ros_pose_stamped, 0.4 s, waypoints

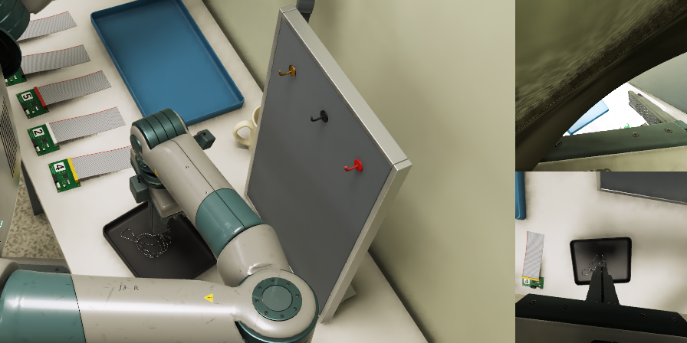R 353 40 88, 0 -1 -100, 45 -89 0, 2. L 563 316 395, 0 0 -100, 0 -100 0, 128. Camera 384 -588 1214, 11 55 -83, 99 -2 12
right_pose: {position: {x: 0.3527, y: 0.0401, z: 0.0883}, orientation: {x: 0.972, y: 0.233, z: -0.002, w: 0.003}}
right_gripper: {position: 0.0021}
left_pose: {position: {x: 0.5632, y: 0.3160, z: 0.3946}, orientation: {x: 1.000, y: 0.000, z: -0.001, w: 0.001}}
left_gripper: {position: 0.1280}

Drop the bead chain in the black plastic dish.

right_pose: {position: {x: 0.3551, y: 0.0395, z: 0.0431}, orientation: {x: 0.973, y: 0.233, z: 0.001, w: 0.002}}
right_gripper: {position: 0.0034}
left_pose: {position: {x: 0.5630, y: 0.3162, z: 0.3946}, orientation: {x: 1.000, y: 0.000, z: 0.000, w: 0.000}}
